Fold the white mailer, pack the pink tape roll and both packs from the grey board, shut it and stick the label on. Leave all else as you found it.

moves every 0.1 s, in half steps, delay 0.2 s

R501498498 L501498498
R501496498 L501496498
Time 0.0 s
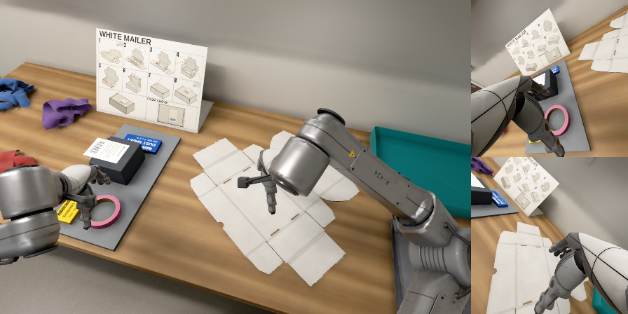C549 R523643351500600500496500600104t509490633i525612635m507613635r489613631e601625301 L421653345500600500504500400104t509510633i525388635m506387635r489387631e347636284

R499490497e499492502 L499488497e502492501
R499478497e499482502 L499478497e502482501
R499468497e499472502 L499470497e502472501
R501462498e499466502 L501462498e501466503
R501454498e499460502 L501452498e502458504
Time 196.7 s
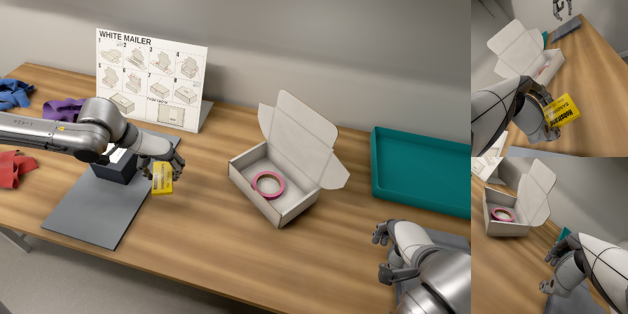C549 R585652315502600508520491598040t514523634i525579635m507579635r489543571e605610200 L458662372500600499402499481049t513483634i526419636m507418635r489453560e351586341

L610498512501480498500t501476495
L609498511501480498500t501474495i499513497m499512497
L608500513503480499500t502471494i498515497m499513496
L608500513503480499500t502469493m499514496
L608500513502480501500t502469493
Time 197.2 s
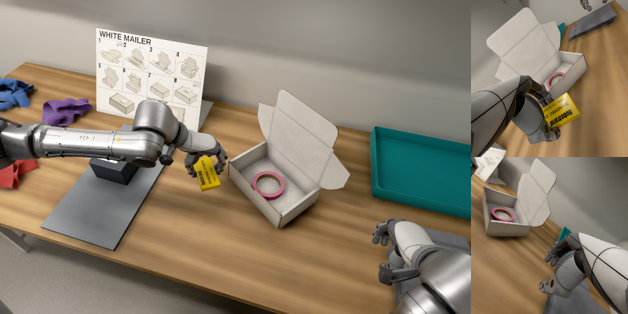C549 R585652315502600508520491598040t514523634i525579635m507579635r489543571e605610200 L488662377500600499407500463049t513483634i526419635m507418635r489453560e374612352

L609500514502480501500t502469493
L609500514503480499500t502470493
L606502512503480499500t502470493e618520507
L589516509503484499500t502470493
L569536507503488499500t502470493
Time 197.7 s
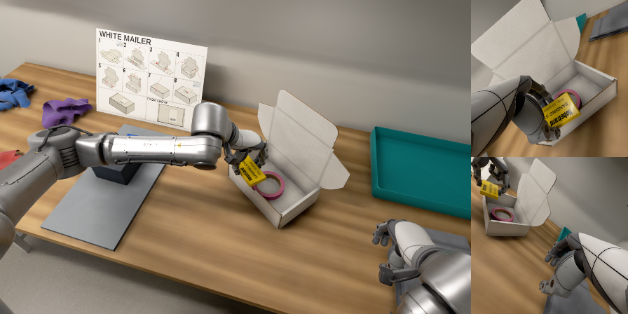C549 R585652315502600508520491598040t514523634i525579635m507579635r489543571e605610200 L518662381500600499416499446048t513483634i525419635m507418635r489453560e405624358

L542560503503492499500t502470493
L518574501t501470493
L503570499502498501500t501471494
L497558498t501478496i499511498m500510497
L497534498t500492499i500504499m500504499
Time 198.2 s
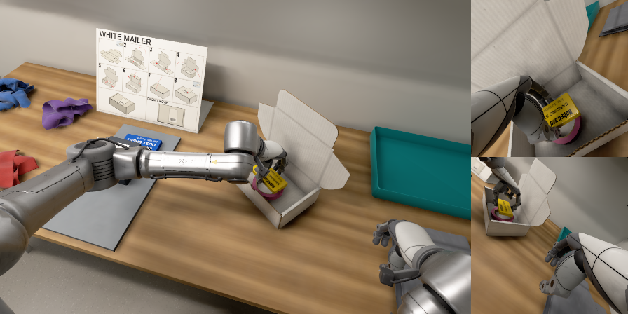C549 R585652315502600508520491598040t514523634i525579635m507579635r489543571e605610200 L531675383500600500421500439048t513483634i525419635m507418635r489453560e423631355

Lt500501500i500499500m500499500
hold
Li500499500m500499500
Lt500500499i500499500m500499500
L498500499t500502500i500497500m500497500
Lt499505500i500493500m500493500r500501503
Lt499508500i500491500m500491500r500503506
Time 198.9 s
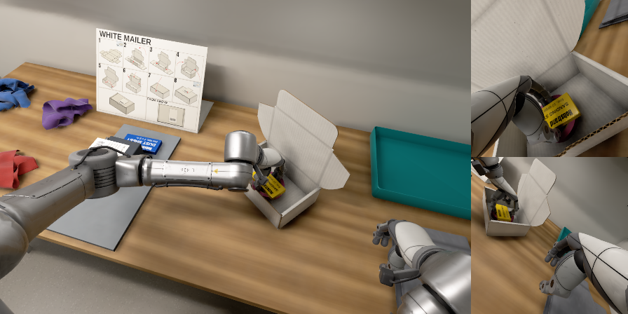C549 R585652315502600509520491598040t514523634i525579635m507579635r489543571e605610200 L531681383500600500421500438054t513486633i526416635m507416635r489453560e423635352

Lt499508500m500494500r500503507
Lt499503500m500496500r500502507
Lt500499500i500497500
Lt500497500r500500503
hold
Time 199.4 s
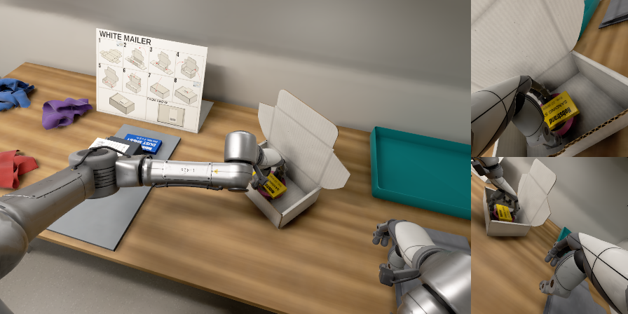C549 R585652315502600509520491598040t514523634i525579635m507579635r489543571e605610200 L531681383500600500421500438070t511494634i526408635m507407635r489457569e423635352

Lr500500501
hold
Lm500501500
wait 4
L497498501
hold
hold
hold
L496456495i500500501
L490416494e493460524
L476410498500504500500i500501500
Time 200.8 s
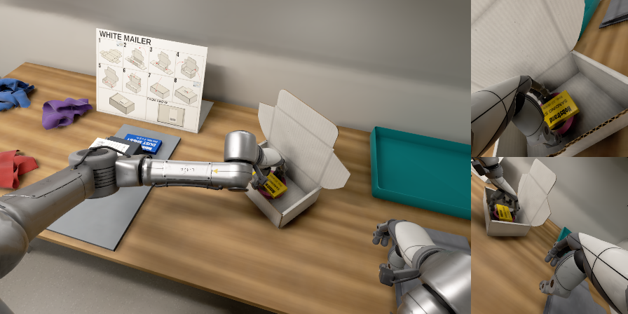C549 R585652315502600508520491598040t514523634i525579635m507579635r489543571e605610200 L531681383500600500421500438068t512491634i526406635m507407635r489457571e423635352

L462424506500508500500t500502500i500499499m500498500
L441444515500514500500t499505500i500495499m500494500
L423462523498518499500t499508500i500491500m500491500
L411478523497520501500t498510500i500490500m500490500
L404484519499522502500t498511500i500492500m500489500
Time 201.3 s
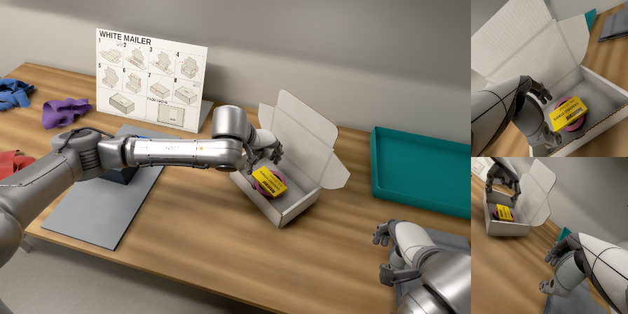C549 R585652315502600509520491598040t514523634i525579635m507579635r489543571e605610200 L523662385500600501418501443072t511493634i526405635m507405635r489457571e414625358

L399488507500522500500t498511499i500491500m500489500
L398494497498522499500
L398496493497522501500i500496500
L398496490499522502500
L397496487500524500500
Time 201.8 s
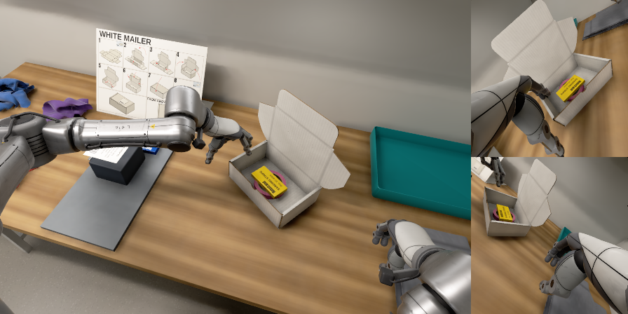C549 R585652315502600509520491598040t514523634i525579635m507579635r489543571e605610200 L498659388501600501408501460104t509510633i526388635m507388635r489457571e388615357

L399496488498524499500
L398496490497522501500
L398496490499522502500
L399498488499522502500
L400498486497522501500
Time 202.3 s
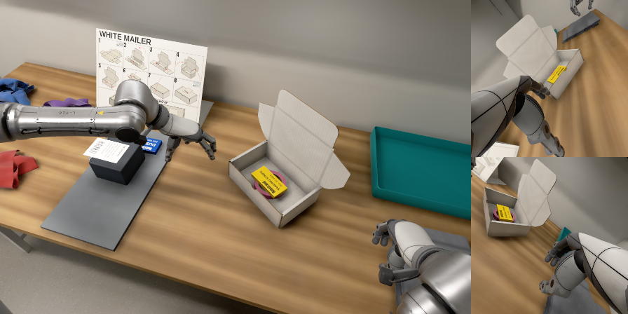C549 R585652315502600509520491598040t514523634i525579635m507579635r489543571e605610200 L470658386501600501402501481104t509511633i526388634m507387635r489457571e363599349

L405496489497522501500
L415496491499518502500
L442496492499512502500e487458486
L471496495499506502500
hold
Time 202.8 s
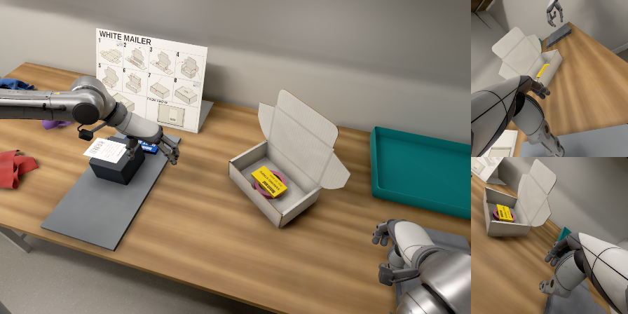C549 R585652315502600508520491598040t514523634i525579635m507579635r489543571e605610200 L444658383501600501400501500104t509511633i526388634m507387635r489457571e349579340

L497498498
hold
hold
L499498497500502500500
hold
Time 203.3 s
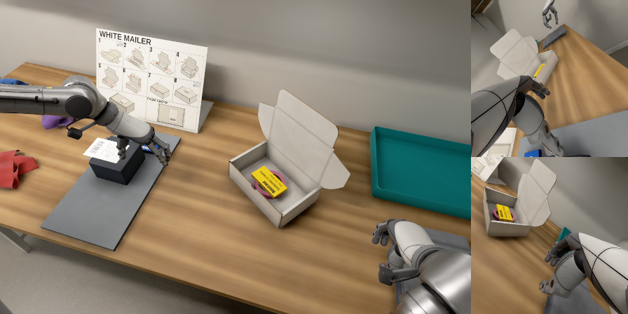C549 R585652315502600508520491598040t514523634i525579635m507579635r489543571e605610200 L440658383500600500400500503104t509511633i526388634m507387635r489457571e349576339

B500503499
B499511495
B499524489
B499536484
B498546480
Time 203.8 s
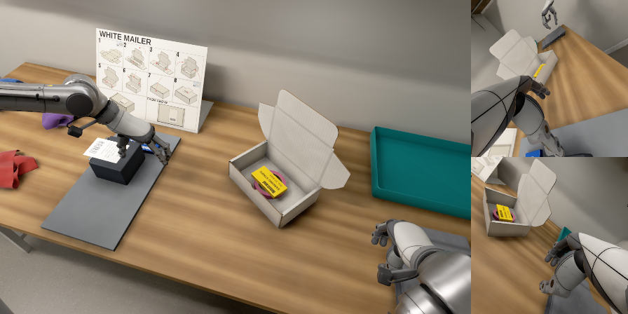C549 R584653315502600509521491597040t514523634i525579635m507579635r489543571e603610200 L440657384500600500400500505104t509511633i526388634m507387635r489457571e348576340

L494502503 B498553476
B498559474
B498561473
B498560473
B498558474
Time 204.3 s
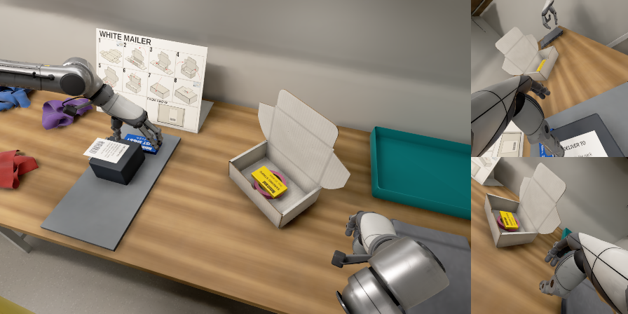C549 R568652320503600508529491595040t514523634i525579635m507579635r489543571e580610204 L431657402500600500401500513104t509511633i526388634m507387635r489457571e337576364

B498552477
B498543481
B499533486
B499521490
hold
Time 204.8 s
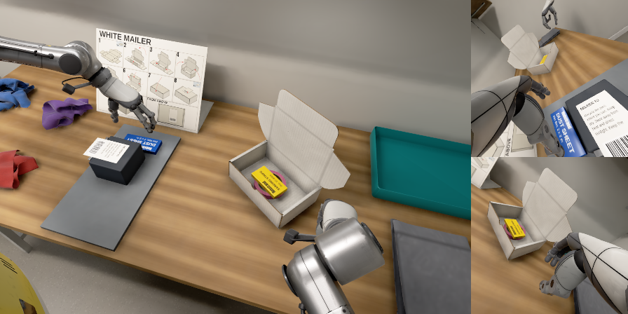C549 R554652327504600508537491592040t514523634i525579635m507579635r489543571e554610209 L424658420500600500402500522104t509511633i526388634m507387635r489457571e327576391

hold
hold
hold
hold
R497498501
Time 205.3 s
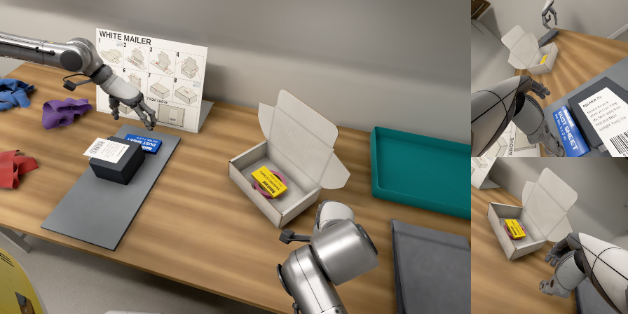C549 R553653326503600508539491592040t514523634i525579635m507579635r489543571e550610210 L424657421500600500403500523104t509511633i526388634m507387635r489457571e325576396

L499498497t500503499i500495498m500498499r500500501
Lt498513495i500484492m500489494r499497516
Lt498522488i499478486m500484489r497471544
Lt498523484i499478481m499477482r497426544
Lt499515488i499487488m499485487r500414520
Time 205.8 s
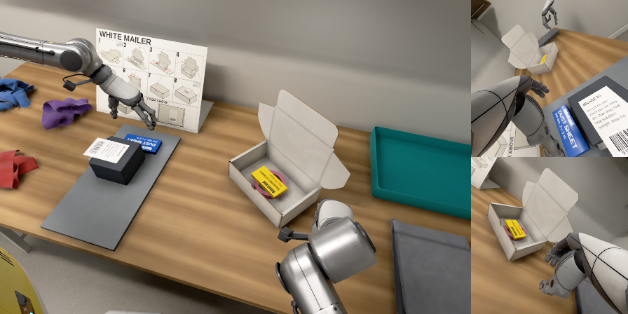C549 R553652327504600508539491592040t514523634i525579635m507579635r489543571e550610210 L424657421500600500403500523104t508519630i526377629m507380631r489456583e325576396

Lt500507493i500492491m500489490r502437494
Lm500494494r502470487
Lt500501499r501487492
L499504497t500499500i500502502m500502502r501499501
L497536501t500495503i500506506m500507507r500506507
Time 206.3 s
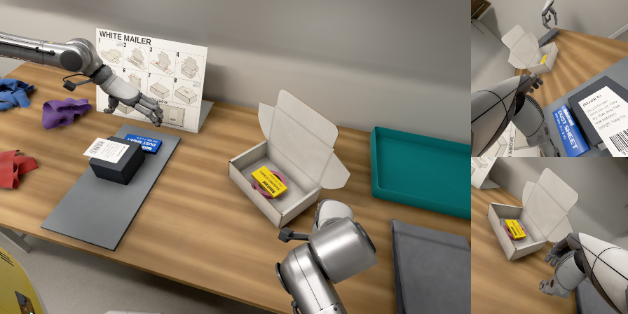C549 R553652327504600508539491592040t514523634i525579635m507579635r489543571e550610210 L424657421500600500403500523104t506539615i525358612m506358613r488361611e325576396

L496568502t501493507i500509509m500510510r500510510
L497574501t500495504i500508507m500505504r500505504
L498564499500502500500t500497504i500505505m500505504r500504503
L498554496t500496504i500504503
L498544496t499493504i500504501m500502501
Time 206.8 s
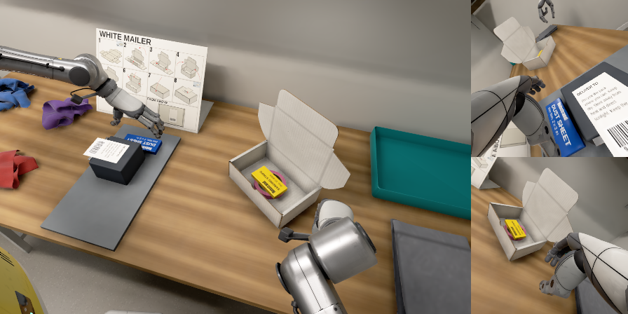C549 R553652327504600508539491592040t514523634i525579635m507579635r489543571e550610210 L423671422500600499403500523104t506532621i525367621m506367621r489367618e326585397

L499528497t500500501i500502501m500501501r500501501
L499514497t500498501i500501501
Lt499492504i500505503m500503501
Lt500502499i500499500m500500501
Lt500503498m500499500
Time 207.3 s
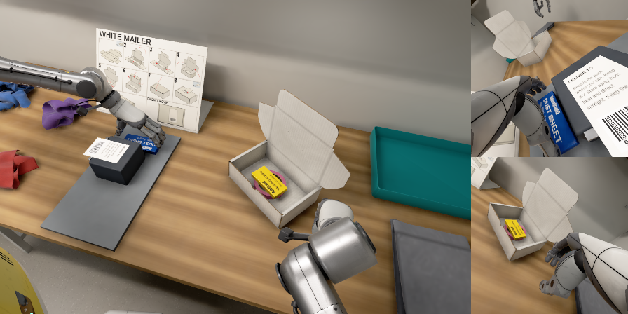C549 R553652327504600508539491592040t514523634i525579635m507579635r489543571e550610210 L423680422500600500403500524104t507528625i525371624m506370624r489369620e328593397

Lm500499500
hold
hold
hold
L502496497
